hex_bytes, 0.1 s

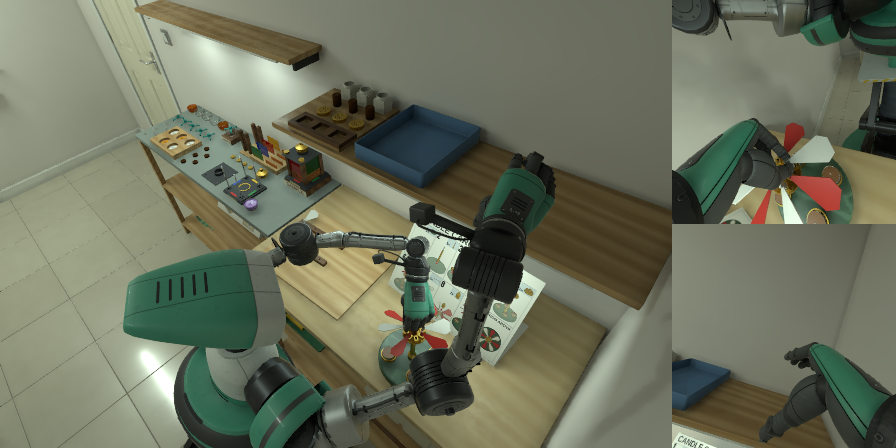R 225 422 482, 18 64 75, 58 -68 45, 96, tips 15 -12 123, 21 106 124, 4 106 125, -13 107 122, -28 104 102. L 105 935 551, -13 99 -5, -3 5 100, 0, tips 15 -39 124, 16 -54 126, 6 -44 66, -10 -41 59, -22 -40 54. Base. Camera 1133, -6 70 71, 100 9 0

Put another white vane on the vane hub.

800800800800800800000800800800800800800800800800800800800800800800800800800800800800FFF800800800800800800800800800800800800800800800800800800
